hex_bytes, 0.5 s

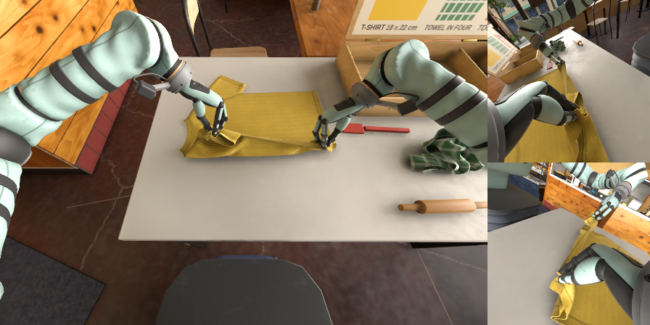R 211 396 263, 0 93 -38, -100 0 2, 0, tips 13 33 106, 19 45 106, 4 46 106. L -75 351 269, 0 94 -35, -98 -7 -18, 0, tips 10 -35 104, 18 -43 106, 3 -47 105. Base. Head 0 46. Camera 1212, 0 89 46, 100 0 0

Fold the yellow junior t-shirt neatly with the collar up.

75C80980D7EE9017F2FFF80080080080080080080080080068C7BF81D7BB955819FFF800800800800800800800800800800800800800800
